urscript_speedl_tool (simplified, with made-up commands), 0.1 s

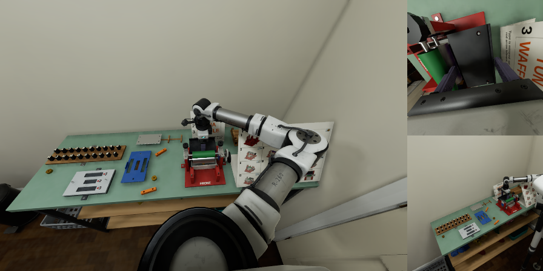R -6 555 465, 0 100 1, -8 -1 100, 84. Base. Camera 655, 0 73 68, 100 0 0

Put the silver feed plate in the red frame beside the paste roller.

speedl(in_tool([0.098, 0.040, -0.115, 0.00, 0.00, 0.00]), a=5)
rq_move(59)
set_base([0.000, 0.000, 0.00])
